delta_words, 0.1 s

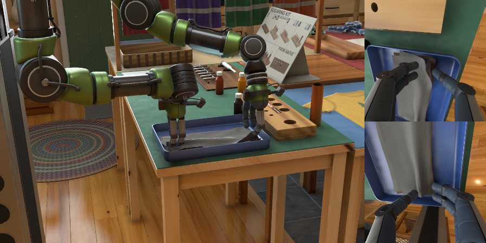R -39 538 1265, -6 97 23, 22 24 -95, 27, tips 0 -23 146, 12 22 147, -12 22 147. L 198 537 1322, -5 97 23, 22 23 -95, 27, tips 0 23 146, 12 -21 147, -12 -22 147. Base. Camera 1389, -1 36 93, 100 3 0

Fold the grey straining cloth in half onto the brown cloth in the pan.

R left 3 up 23 away 12 tipnear 4 tipright 1 open 1t500500500i500500500m500500500 L left 4 up 22 away 11 tipnear 3 tipright 1 open 1t500500500i500500500m500500500 B500500500
